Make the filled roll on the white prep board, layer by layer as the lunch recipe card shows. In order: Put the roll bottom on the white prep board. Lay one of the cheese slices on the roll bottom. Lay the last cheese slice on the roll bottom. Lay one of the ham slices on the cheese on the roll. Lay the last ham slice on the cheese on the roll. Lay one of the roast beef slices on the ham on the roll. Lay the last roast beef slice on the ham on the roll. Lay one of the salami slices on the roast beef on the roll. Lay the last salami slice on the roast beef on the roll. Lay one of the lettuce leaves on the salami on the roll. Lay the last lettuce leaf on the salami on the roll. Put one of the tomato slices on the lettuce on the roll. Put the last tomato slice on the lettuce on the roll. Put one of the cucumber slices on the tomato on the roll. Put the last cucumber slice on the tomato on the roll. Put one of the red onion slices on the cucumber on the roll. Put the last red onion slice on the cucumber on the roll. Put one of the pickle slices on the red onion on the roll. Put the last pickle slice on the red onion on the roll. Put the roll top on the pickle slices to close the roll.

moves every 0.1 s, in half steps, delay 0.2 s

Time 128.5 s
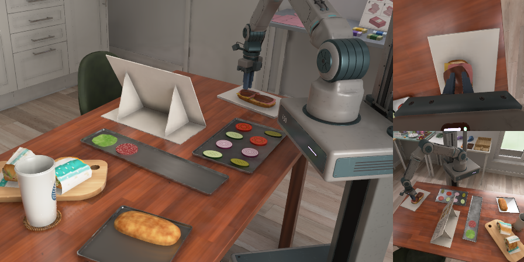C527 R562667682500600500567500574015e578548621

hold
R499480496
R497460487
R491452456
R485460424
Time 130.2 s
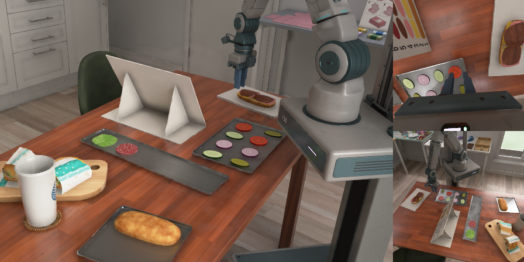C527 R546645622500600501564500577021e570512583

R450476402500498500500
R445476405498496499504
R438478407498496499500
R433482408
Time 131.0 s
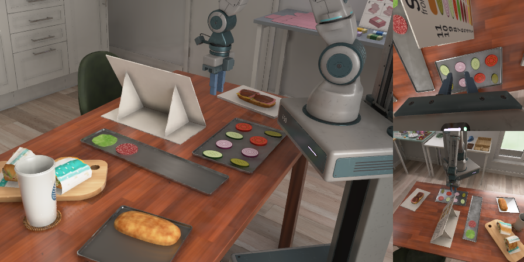C527 R521635582500600500560500580028e565505557

R404506441
R400514449499498502500
R399526461499496502500e433544495
R400536471e428554499
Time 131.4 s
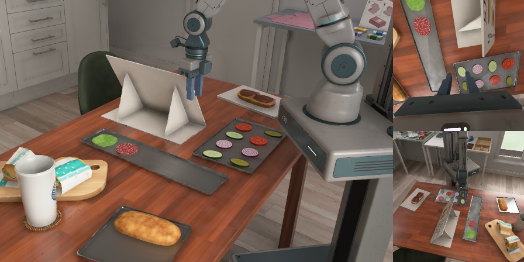C527 R505634569501600500558500581031e555509551

R403550485500498500500e423566502
R406562489500496500500
R410570497499496502500
R414574504
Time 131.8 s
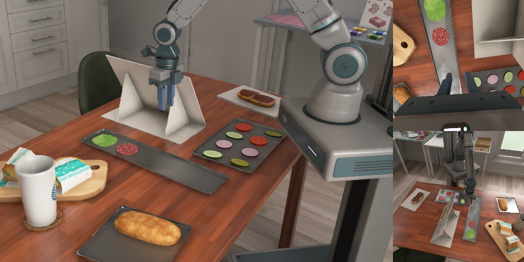C527 R481642561501600500557499582031e540520549

R416576511499498502500
R419578516
R422576521
R432572521
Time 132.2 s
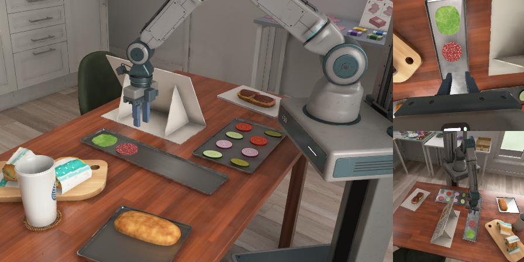C527 R462657561501600500555500584031e525539551

R455558515
R477542508
R492522506
R497510503
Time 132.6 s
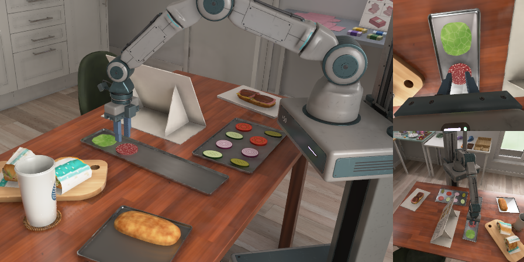C527 R448672565501600500554500584031e515558553

hold
hold
hold
R501512504
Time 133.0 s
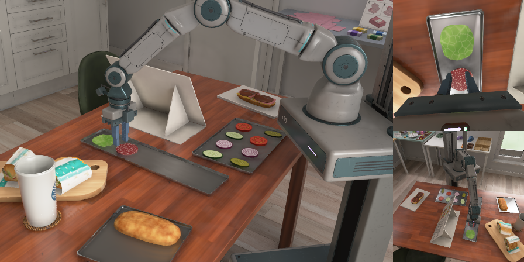C527 R447675565500600500554500584031e514562553

R500522506
R501522504
R500512500
R500504500502500501500
R500502500
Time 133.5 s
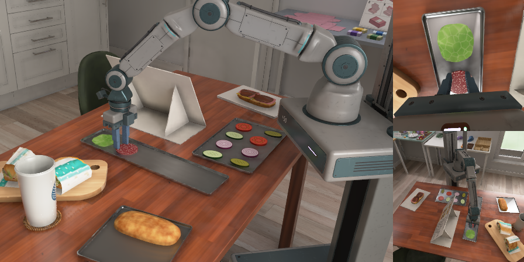C527 R447679566500600500554500584031e514564554

R500504500500500500497
hold
hold
hold
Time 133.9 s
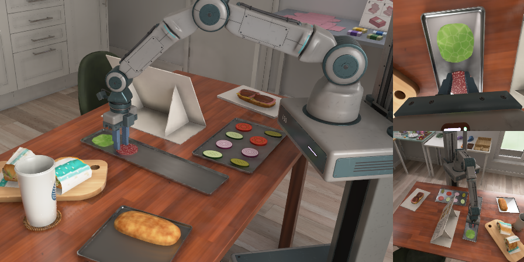C527 R447679566500600501554499584028e513564553

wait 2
R500502500500500500495
hold
R500502500500498500495
hold
R500502500500500500495
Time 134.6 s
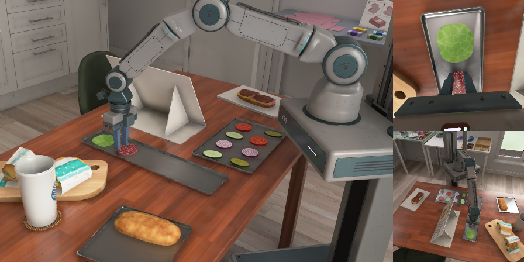C527 R447679566500600501554499584024e513565553

hold
R501502498500500500495
hold
R500502500500500500497
